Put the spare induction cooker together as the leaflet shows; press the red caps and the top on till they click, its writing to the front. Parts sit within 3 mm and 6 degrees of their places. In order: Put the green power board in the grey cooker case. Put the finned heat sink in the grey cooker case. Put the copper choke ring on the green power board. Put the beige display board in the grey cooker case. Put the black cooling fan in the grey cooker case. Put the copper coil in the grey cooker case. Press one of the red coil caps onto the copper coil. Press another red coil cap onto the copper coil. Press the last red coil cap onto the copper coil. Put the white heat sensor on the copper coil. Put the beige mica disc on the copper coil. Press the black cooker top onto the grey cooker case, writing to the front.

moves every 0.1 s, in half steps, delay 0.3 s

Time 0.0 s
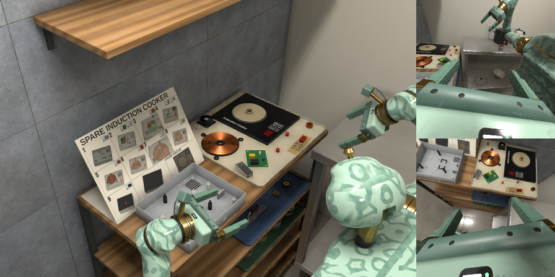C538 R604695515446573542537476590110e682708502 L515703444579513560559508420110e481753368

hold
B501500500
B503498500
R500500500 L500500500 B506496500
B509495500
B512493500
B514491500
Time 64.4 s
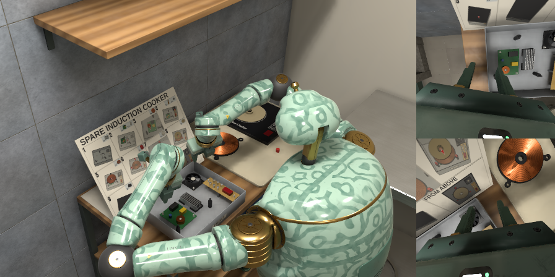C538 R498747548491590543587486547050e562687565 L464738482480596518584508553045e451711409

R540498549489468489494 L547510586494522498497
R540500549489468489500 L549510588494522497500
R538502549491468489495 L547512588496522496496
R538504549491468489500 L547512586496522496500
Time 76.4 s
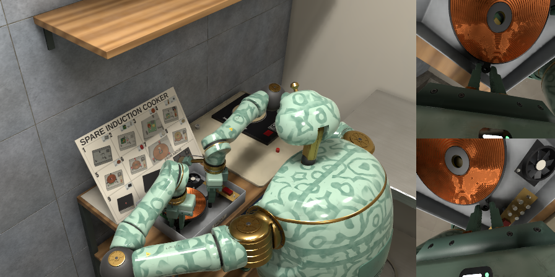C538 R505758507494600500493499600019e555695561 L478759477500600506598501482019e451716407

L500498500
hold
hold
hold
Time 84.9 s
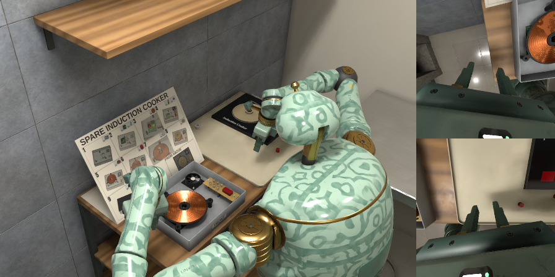C538 R549746563486598515548494588032e623692585 L454738454483598514588509547050e464707377

R567514587505524508500 L463484465510472503500
R567518587505524508500 L463486465510470503503
R567520585503524508500 L463486465512472503500
R565522581503524508500 L465486467512474503500
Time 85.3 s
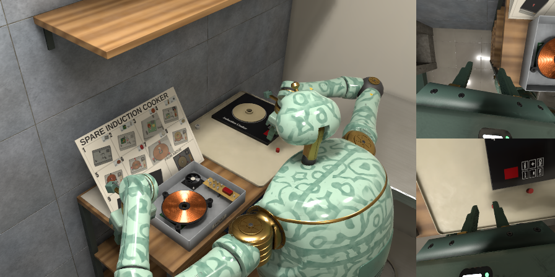C538 R564748581483597520563496577032e645700580 L446735445476596517575507566056e471707369

R551518564502520506500 L474490474508480503500
R536514545502514504500 L482494481504486502500
R518508523
R507504507 L498498496502498500500
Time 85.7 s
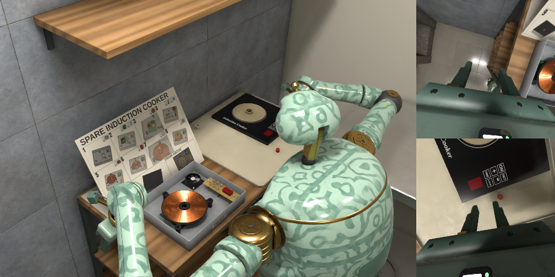C538 R578752599480595524576499565032e660708572 L438732438471593520560501580059e477706363

hold
hold
hold
hold
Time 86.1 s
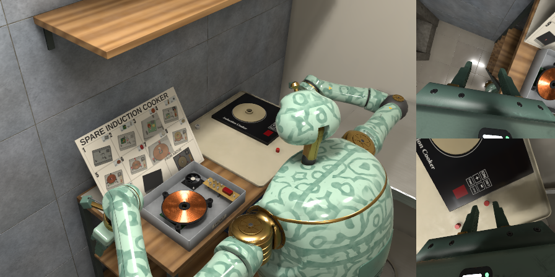C538 R583754605480594526580500560032e663710569 L436731436469593521554500584059e479706362

L502500502
hold
hold
L500500500
hold
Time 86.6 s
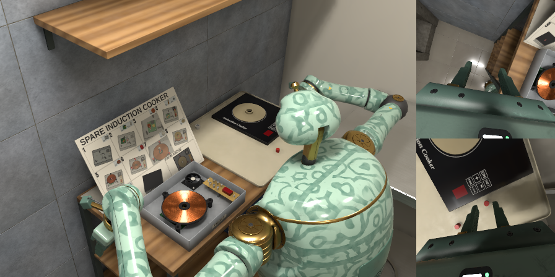C538 R583754605480594526580500560032e663710569 L436731436469593521554499584059e479706362

hold
R498516502
R498532504
R498538504
R498534502
R500530500
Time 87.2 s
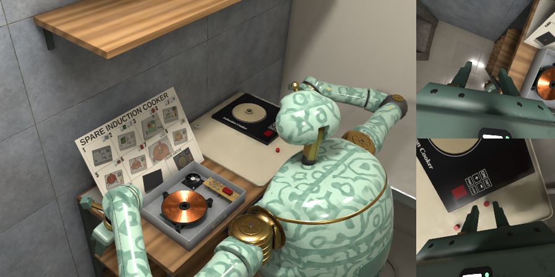C538 R582757605480594526580500560032e663710569 L436732436469593521554499584059e479706362

R502526498
R502514498
R500504500
R500500500
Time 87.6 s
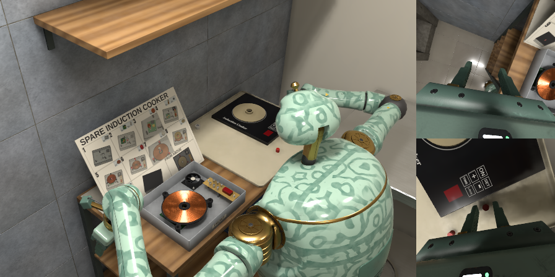C538 R582764606480594526580500560032e662710570 L436732436469593521554499584059e479706362

hold
R500498500500500500468
R500498500
hold
hold
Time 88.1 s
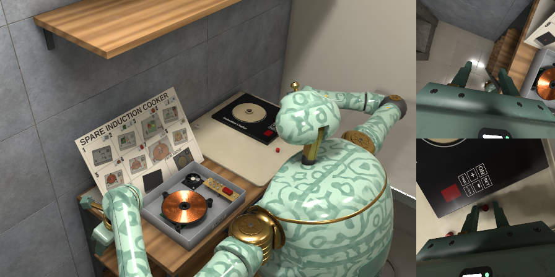C538 R582766606480594526580500560032e662711569 L436732436469593521554499584059e479706362

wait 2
R500478500
R498454498
R489430491500498500500
R476418482
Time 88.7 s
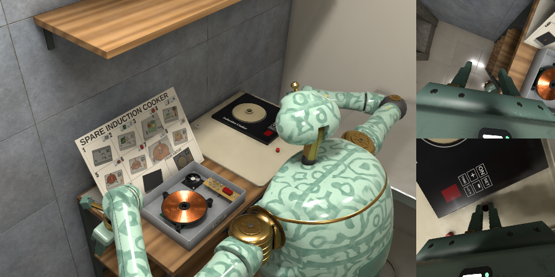C538 R582765606480594526580500560014e662710570 L436732436469593521554499584059e479706362

R453434462500494498500
R431462443500490498500e449464534 Le502500500
R421484436500488500500e439460537
R418494432498488500500e431462536
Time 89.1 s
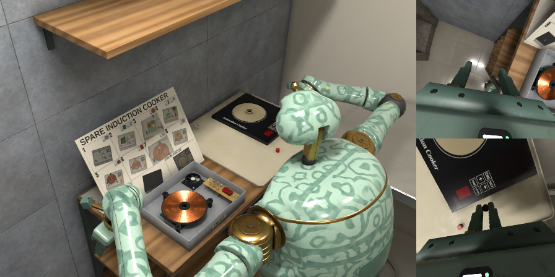C538 R580752604480594526579500561014e661708571 L436732436469593521554500584059e479706362

R418500432498488500500e421468535
R416500433498488500500e414468531
R416500433498488502500
R416500431500488502500
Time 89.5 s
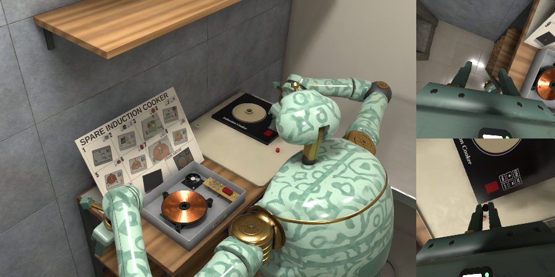C538 R563747591479595525574499567014e647701579 L436732436469593521554500584059e479706362

R416500431500488502500
R416500433498490500500
R418500432498488500500
R416498433498488502500
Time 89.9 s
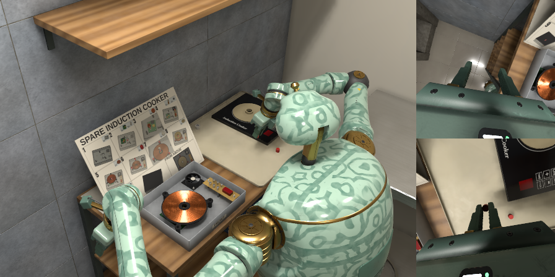C538 R545747576477595523568499573014e627694585 L436732436469593521554500584059e478706362

R416498433500488502500
R416500433500488502500
R416500433500488502500e403488470
R416498433498488502500e407492463
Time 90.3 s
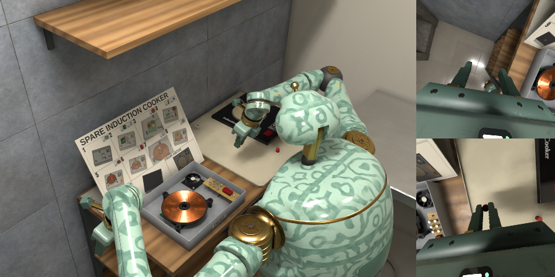C538 R527747562476595521562499579014e604691585 L436732436469593521554500584059e478706362

R416498433498488502500
R416500433500488502500
R414500433500488502500
R414498433500488504500
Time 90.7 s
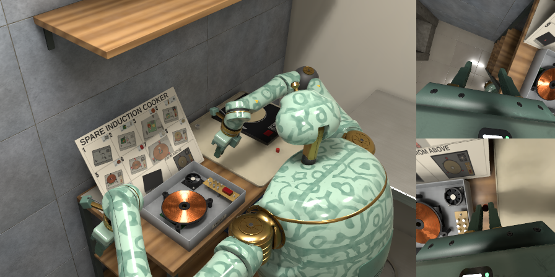C538 R509746547474595519555498584014e582689579 L436732436469593521554500584059e479706362

R416498433500490504500
R416498433500490502500
R414500433500488502500
R417502437500488504500
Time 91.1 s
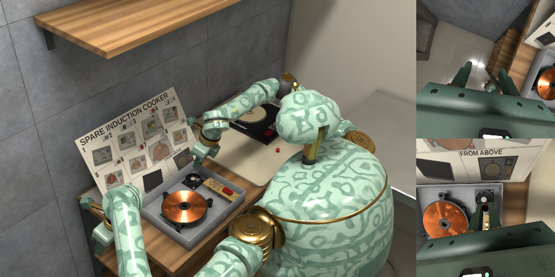C538 R490747533472595517547498588014e564689567 L436732436469593521554500584059e479706362

R434516449500490504500
R455530464
R476536482
R492532497500498502500
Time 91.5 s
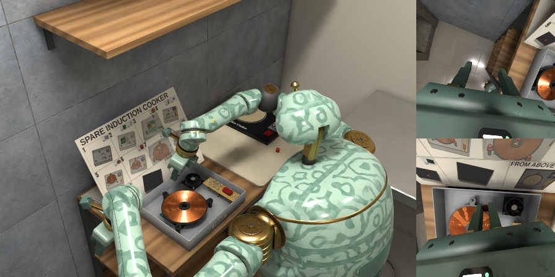C538 R473747519471594515540498592014e549691551 L436732436469593521554500584059e479706362

R500518502
hold
R500500500
hold
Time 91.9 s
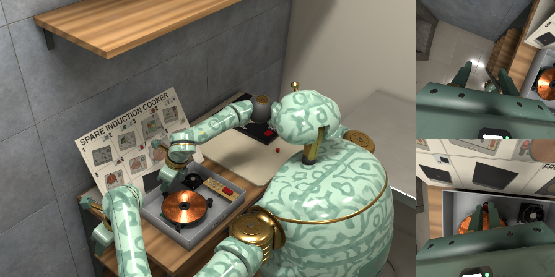C538 R466754513469594515537498593014e544696545 L436732436469593521554500584059e479706362

hold
R502500500500500506500
R502500500503500512500
R504500498507500515500
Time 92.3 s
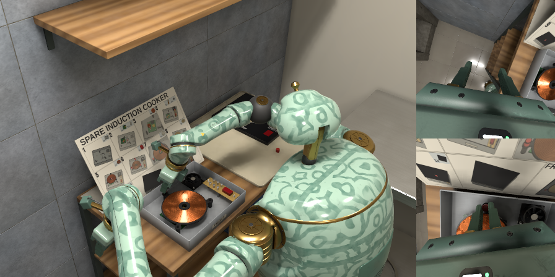C538 R466755514469594514537498593014e544697545 L436732436469593521554499584059e479706362

R504502498507500517500
R502504498505500514500
R500508500
R500512502
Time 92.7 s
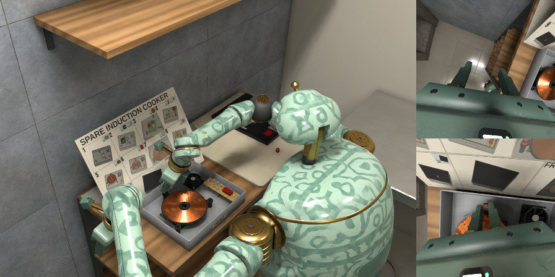C538 R466755514462591517537498593014e545697547 L436732436469593521554499584059e479706362

R502514500
R502508500500500502500
hold
hold
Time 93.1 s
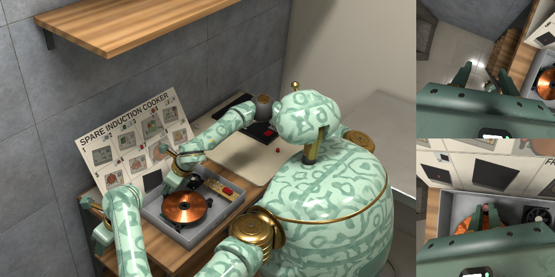C538 R466757513457588519537499593014e546698549 L436732436469593521554499584059e479706362

R502510500
R502514500
R502520500
R502522500
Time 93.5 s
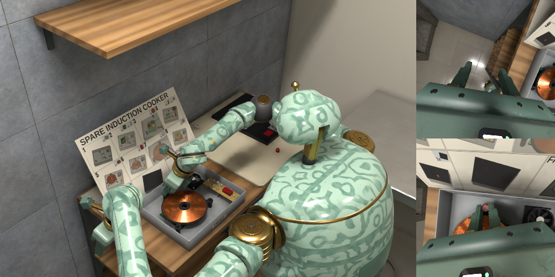C538 R466757513455587519537499593014e546698549 L436732436469593521554499584059e479706362

R502522500
hold
R502510500
R502500500
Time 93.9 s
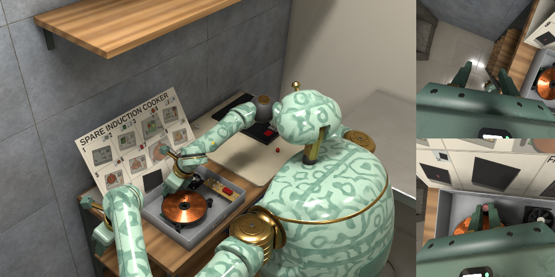C538 R466757513454587519537499593014e546699549 L436731436469593521554499584059e479706362

R502498500
hold
hold
hold
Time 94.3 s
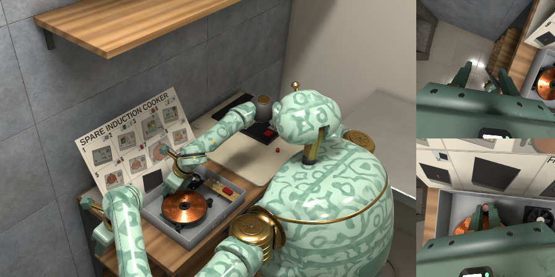C538 R466757513455587519537499593014e546698549 L436732436469593521554499584059e479706362

R502498500
R502496500
hold
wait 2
R502504500
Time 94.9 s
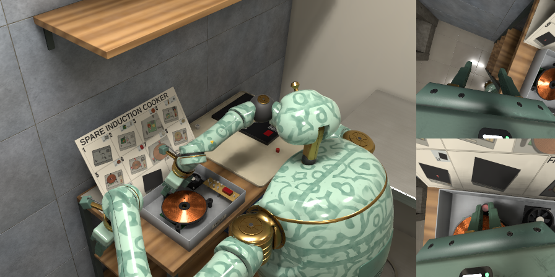C538 R466757513456588519537499593014e546698549 L436732436469593521554499584059e479706362

R502508500
hold
hold
R502512500
R502520500
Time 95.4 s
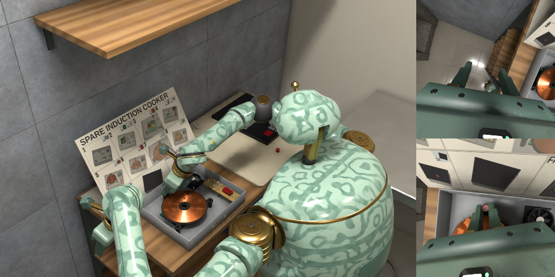C538 R466757514456588519537499593014e546698549 L436732436469593521554499584059e479706362

R502526500
R502532500
hold
R504528500
